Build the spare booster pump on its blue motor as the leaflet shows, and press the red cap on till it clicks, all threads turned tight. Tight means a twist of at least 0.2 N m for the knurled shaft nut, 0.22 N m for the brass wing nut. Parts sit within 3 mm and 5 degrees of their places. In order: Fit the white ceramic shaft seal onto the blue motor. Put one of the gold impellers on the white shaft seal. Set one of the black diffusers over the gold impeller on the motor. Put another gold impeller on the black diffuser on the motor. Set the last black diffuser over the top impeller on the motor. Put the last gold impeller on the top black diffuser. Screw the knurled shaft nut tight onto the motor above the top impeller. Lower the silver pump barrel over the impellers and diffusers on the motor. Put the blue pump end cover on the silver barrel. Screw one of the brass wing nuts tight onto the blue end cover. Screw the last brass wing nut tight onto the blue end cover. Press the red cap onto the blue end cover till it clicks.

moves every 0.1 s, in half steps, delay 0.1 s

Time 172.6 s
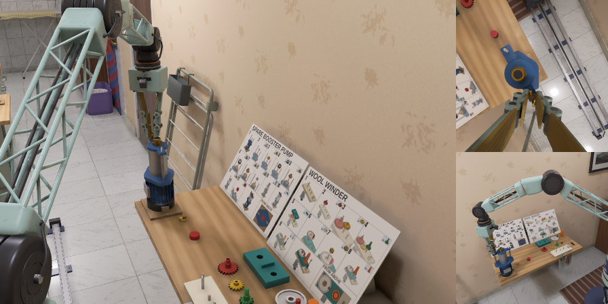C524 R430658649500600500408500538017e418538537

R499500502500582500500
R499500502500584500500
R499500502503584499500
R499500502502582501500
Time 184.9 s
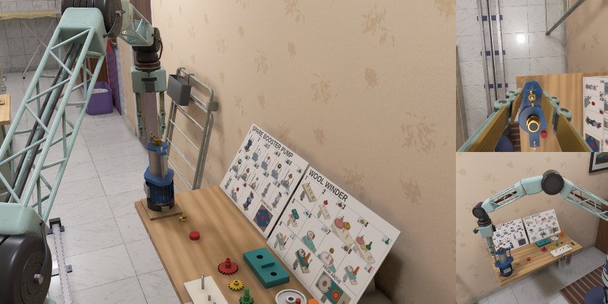C524 R430659649500600500593500536045e418539537

R500500500500418500500
R500500500500418500500
R499502502500418500500
R500498500500418500500
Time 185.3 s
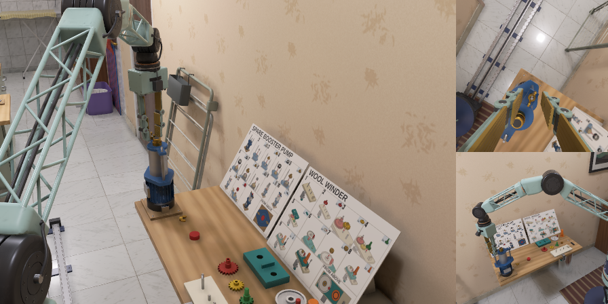C524 R430659649500600500555500583045e418539537

R500498500500418500500
R500500500499418502500
R500500500499418502500
R500500500500418500500
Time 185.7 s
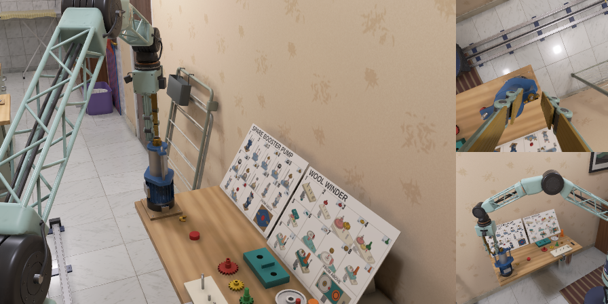C524 R430659649500600500496500600045e419539537

R500500500500418500500
R500500500500418500500
R500502500500418500500
R500500500500418500500
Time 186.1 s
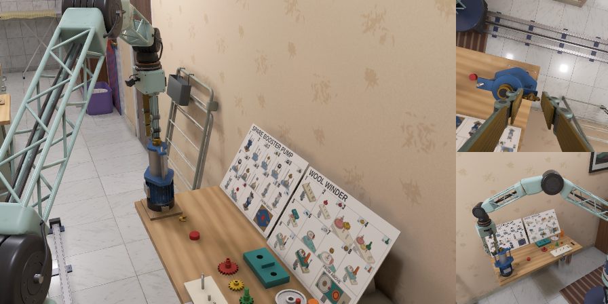C524 R430659649500600500439500579045e419539537

R500500500500418500500
R500500500500420500500
R500500500500420500500
R500500500500418500500
